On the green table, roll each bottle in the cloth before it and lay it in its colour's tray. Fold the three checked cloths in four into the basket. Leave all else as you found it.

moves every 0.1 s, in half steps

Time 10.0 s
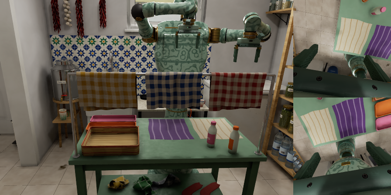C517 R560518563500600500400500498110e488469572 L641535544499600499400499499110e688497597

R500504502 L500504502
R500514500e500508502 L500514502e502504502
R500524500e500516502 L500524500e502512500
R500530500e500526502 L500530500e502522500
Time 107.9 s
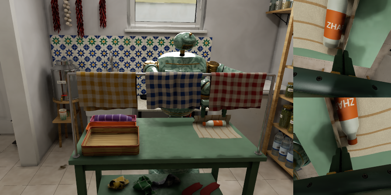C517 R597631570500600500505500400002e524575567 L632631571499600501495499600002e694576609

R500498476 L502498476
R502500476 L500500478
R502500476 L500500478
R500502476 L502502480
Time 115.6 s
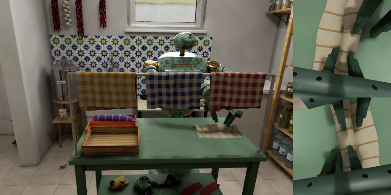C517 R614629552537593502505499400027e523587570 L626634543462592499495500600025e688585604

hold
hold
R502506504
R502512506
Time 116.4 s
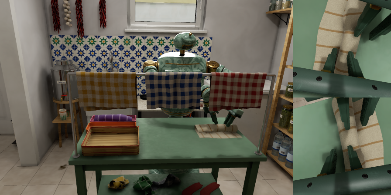C517 R614633554537593501505499400027e523589571 L626634543462593498495500600025e688585604

R500508504 L500496502
R500508502502500500500 L502488500
L500480500
L500478500
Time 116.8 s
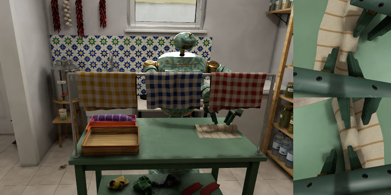C517 R614633554538593501505499400027e523589571 L626631543462593498495500600025e688584604

R500508496 L500486500
R501508490
R501508484
R501508482 L502500500
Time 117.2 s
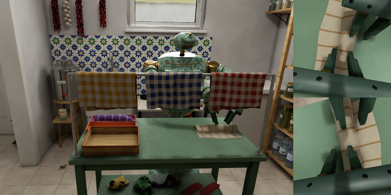C517 R614633551538593501505499400027e524589571 L626630543462593498495500600025e689583603

R502508480 L502500502
R500508478
R500510478
R502512478
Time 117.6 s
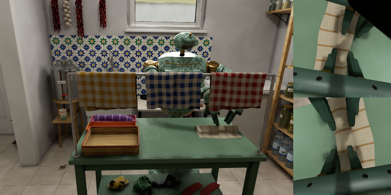C517 R614633546538593501506499400027e525588571 L626630543462593498495500600025e689583604

R502512476
R500514476 L500500502
R500508476
R500502476500500500497 L500498502
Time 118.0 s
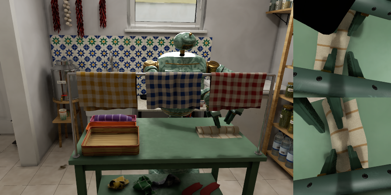C517 R615634541538593502506500400027e528588571 L626630544462593498495500600025e689583604

R502502474500500500496
R500502474
R500504474
R500506474
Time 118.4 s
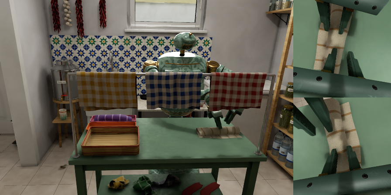C517 R615633536538592502506500400023e531586572 L626630544462593498495500600025e689583604

R500506478
R500508480500502502503
R497508482
R497508486
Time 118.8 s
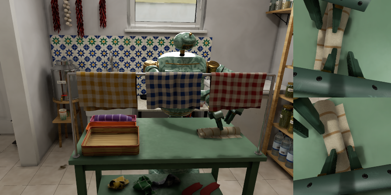C517 R616633532538593503505501400026e535584572 L626630544462593498495500600025e689583604

R499508490498500500500
hold
hold
hold
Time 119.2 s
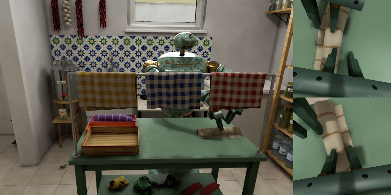C517 R616633531538592502505500400026e536584573 L626630544462593498495500600025e689583604

hold
hold
hold
L500506500
L500512498
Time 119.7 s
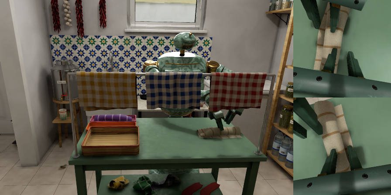C517 R616633531538592502505500400026e536584573 L626630544462593498495500600025e689583604

L500514498
L500512498
L500512498
L500512498
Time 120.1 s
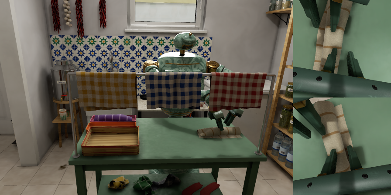C517 R616633531538592502505500400026e536584573 L626633543462593498495500600025e688584604

R496498500 L500508498
R496486498
R496476498
R498474500498500500504
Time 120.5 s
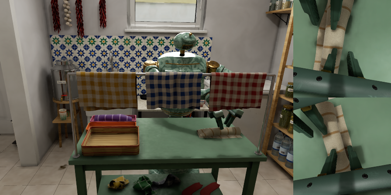C517 R615631531538593502505500400026e535583572 L626634543462593498495500600025e688585604

R498484500 L500502496
R498494498496502500505 L501502490
R498500496496502500500 L499502486
R498500496496502500504 L499502484
